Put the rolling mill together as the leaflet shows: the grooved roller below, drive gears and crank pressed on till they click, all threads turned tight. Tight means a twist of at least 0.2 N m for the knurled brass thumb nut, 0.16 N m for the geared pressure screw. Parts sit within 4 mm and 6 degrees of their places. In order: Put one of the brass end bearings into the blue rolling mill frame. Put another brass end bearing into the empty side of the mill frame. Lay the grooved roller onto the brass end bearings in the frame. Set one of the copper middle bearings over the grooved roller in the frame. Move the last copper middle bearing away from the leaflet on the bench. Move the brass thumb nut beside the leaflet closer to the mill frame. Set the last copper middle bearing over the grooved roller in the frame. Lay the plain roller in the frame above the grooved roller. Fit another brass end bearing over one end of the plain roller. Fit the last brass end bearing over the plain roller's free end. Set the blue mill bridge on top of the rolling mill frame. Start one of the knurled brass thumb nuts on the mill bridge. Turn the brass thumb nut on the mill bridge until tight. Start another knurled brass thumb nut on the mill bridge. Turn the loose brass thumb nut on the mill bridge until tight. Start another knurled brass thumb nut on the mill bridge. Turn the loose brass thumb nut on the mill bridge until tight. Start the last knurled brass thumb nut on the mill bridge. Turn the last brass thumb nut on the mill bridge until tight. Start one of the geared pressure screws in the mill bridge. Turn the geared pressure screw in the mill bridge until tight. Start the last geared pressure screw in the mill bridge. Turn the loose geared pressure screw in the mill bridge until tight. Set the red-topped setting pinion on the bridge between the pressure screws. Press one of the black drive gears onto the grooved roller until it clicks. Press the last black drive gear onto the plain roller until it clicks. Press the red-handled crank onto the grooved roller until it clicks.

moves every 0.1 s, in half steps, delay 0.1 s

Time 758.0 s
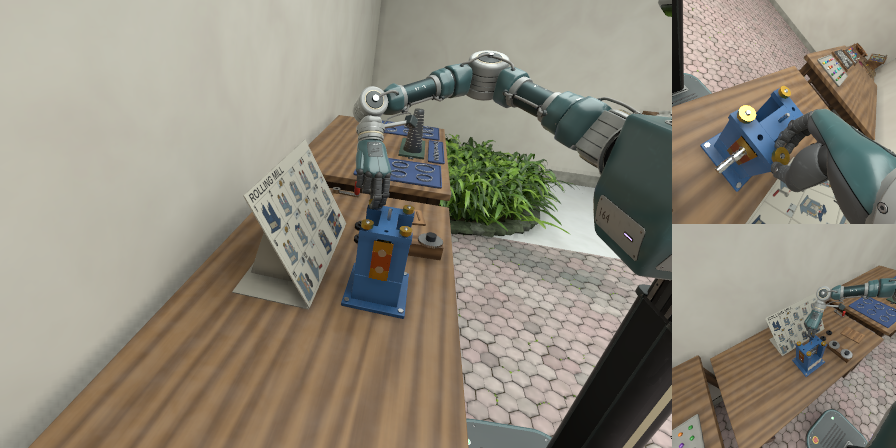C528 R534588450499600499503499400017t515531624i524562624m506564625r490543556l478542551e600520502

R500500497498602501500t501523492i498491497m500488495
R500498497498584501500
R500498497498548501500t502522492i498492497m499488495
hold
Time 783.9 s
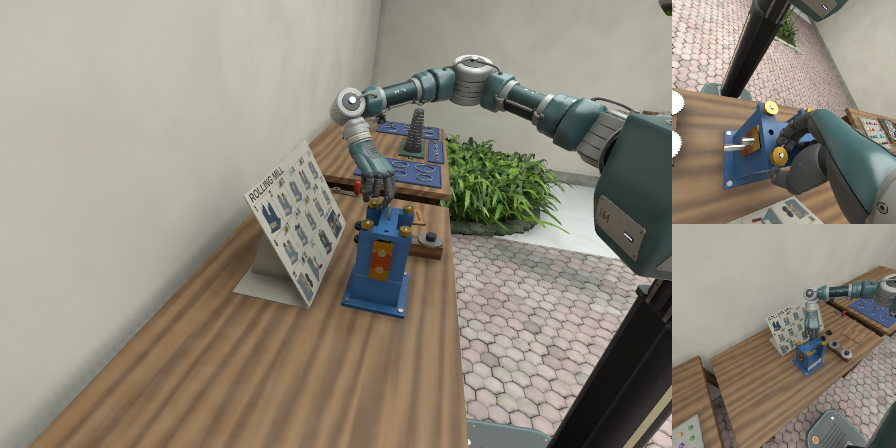C528 R533588450499600498567499426022t515528624i524565625m507565625r490540566l479539559e588522493

Rt500499500i499500500m499500500r500500499l501500500
Rt501510497i499494498m499495498l500500499
Rt503525492i498486497m500487496r500500497l500500498
Rt504534486i498481494m500483493l500500497
Rt504534485r500500497
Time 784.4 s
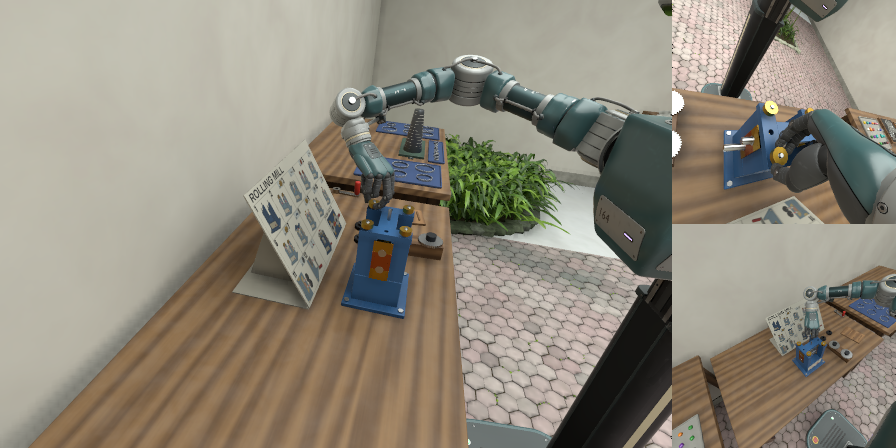C528 R533588450499600498567499426017t514530624i523564625m506562624r490540564l478539558e588522493

R503498500500504500500t505535484i497481493m499484493r500500497l501501498
R504498499500512500500l501501498
R504498499501538502500r500500497l501501498
R504498499501566502500t507535484m499483492l500500498e544494536
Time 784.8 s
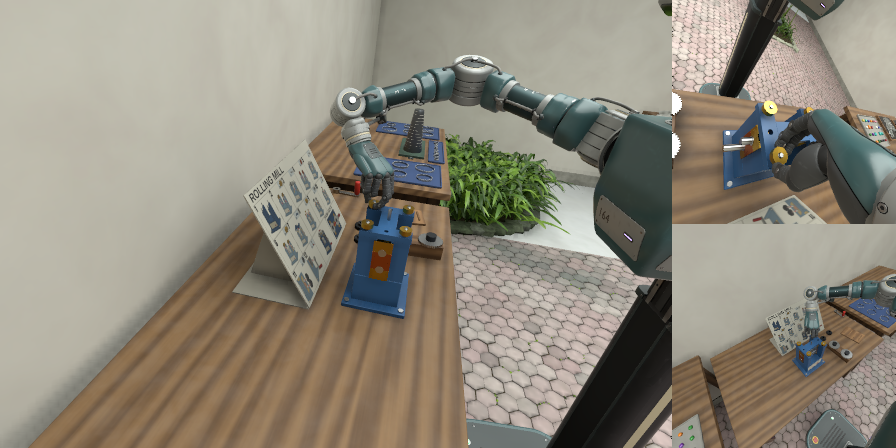C528 R533588450499600498564499423016t513531624i524563625m506562624r490540561l479540555e589523494

R504498499500584500500t508533486i498483494m499484493r500501497l500500498
R502500499500588500500t512530488i498486495m499484493l500500498
R502500499500588500500t515526490i498489496m499486494r500501498l500501498
R503498497500582500500t517523492i497491497m499488495
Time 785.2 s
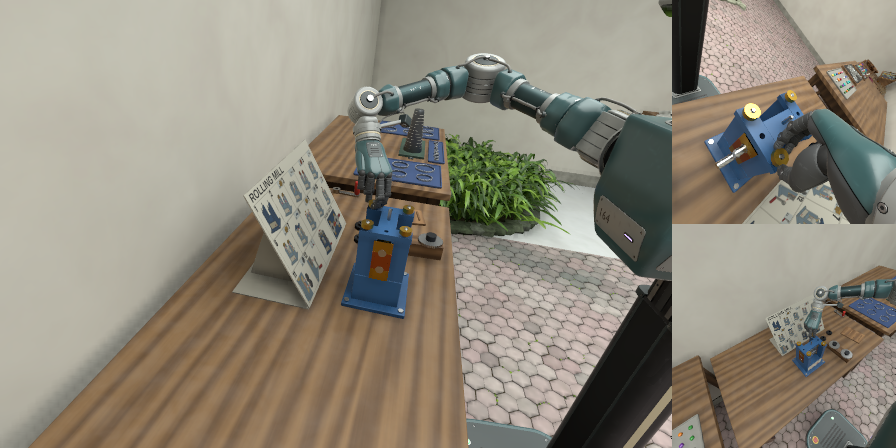C528 R534588450499600498518499402014t505532623i525560625m506563625r490541558l479540553e599521502

R500498497498554501500t516520493i497493497m499488495r499501499l500501499
Rt517518494i497495498m499485494l500501499
Rt518518494r500501499
Rt518520493i497494498m499484493r500501499
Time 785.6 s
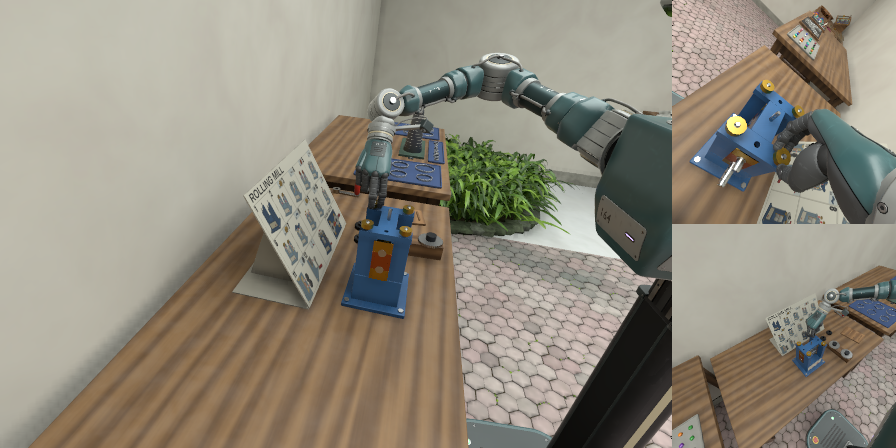C528 R535588450499600498480498402015t507532623i525559624m506566626r490542557l478541551e608521507

Rt513517495i498495498m499487495
Rt505506499i499498500m500496499
R495496497t500499500i500501500m500501500r500499501
Rt500499500i500502500
R496494498t501498500i500503500m500502500
Rt501498500i499501500m500503500
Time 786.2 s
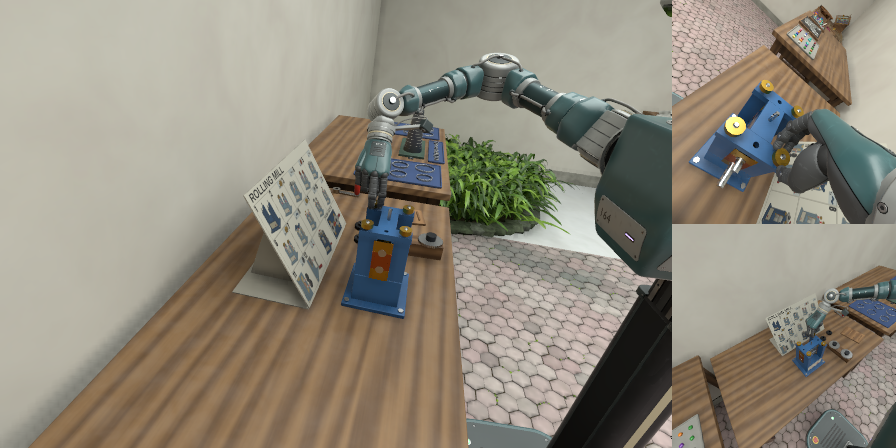C528 R534587450499600498480497402019t507529623i526562625m506566626r490542557l478542551e608521506

R504494499t501494500i499505500m500506500r500500501l500499501
R504488499t504489501i499513500m500510500r500500503l501498503
R503480497t505489501i499515500m500509500r500499503l501498506
R502468496t505492501i499510501m500505500r500499507l500500504e503484497
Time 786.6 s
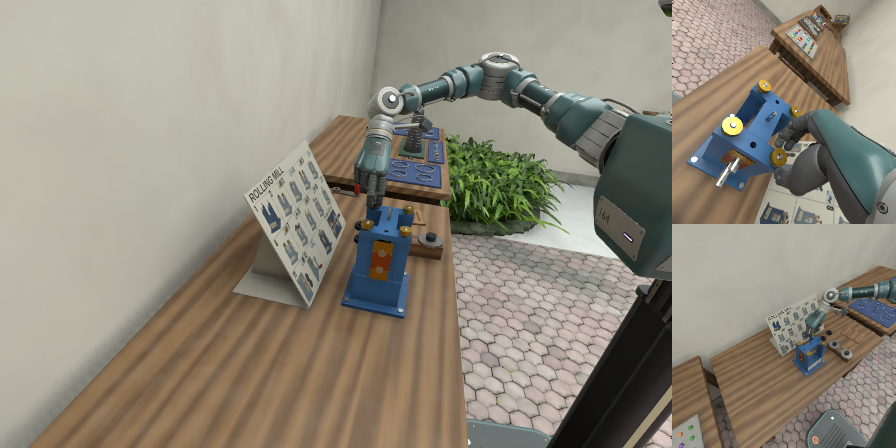C528 R534586450498600498480498402031t509524623i525567625m507572626r490541558l478541552e608520507

R508458493502500499500t504497500i499504500l500499503
R527450476l500500502
R551452458r500500502
R578466443l500500502e543502518
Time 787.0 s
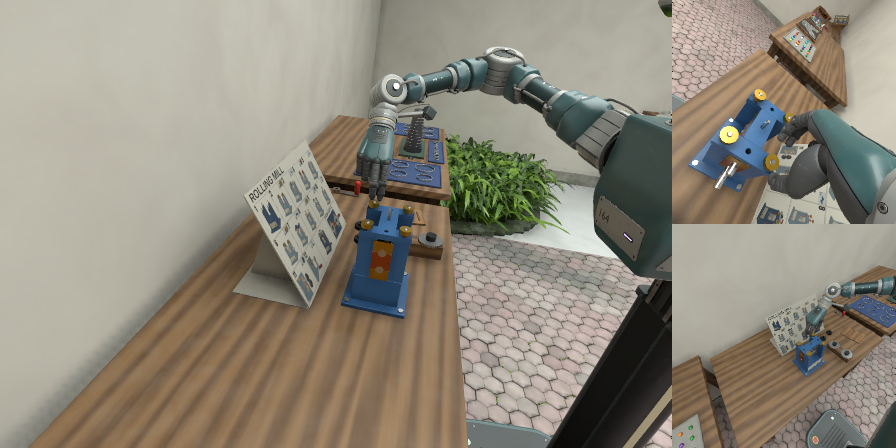C528 R535579449499600498480498402045t514517624i524577625m507578626r490540564l478540557e610517507

R595484436500496500500r500500501e545514521
R603502439500474500500
R603514445500448500500l501500501
R598528460500424500500
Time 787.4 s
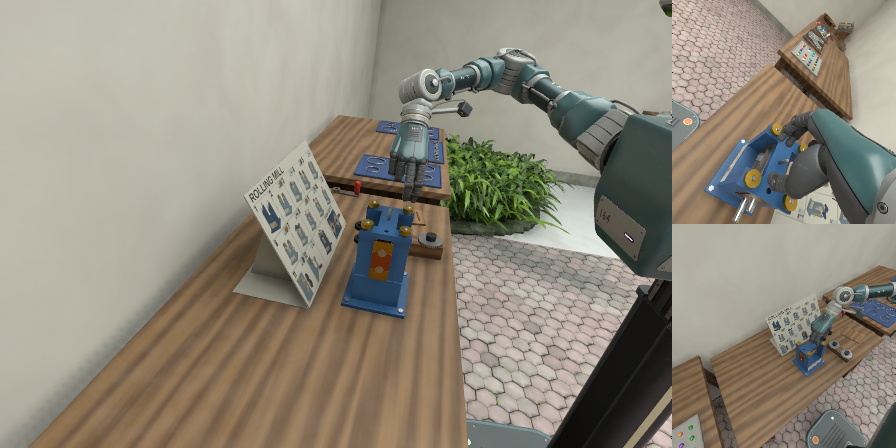C528 R553574437498600498486498401045t515517624i524578625m507578626r490540566l478540559e618517510

R594536477499410498500
R588542497500404497500e472512492
R583548516500402497500e472510492
R571554536502402499500e476514494
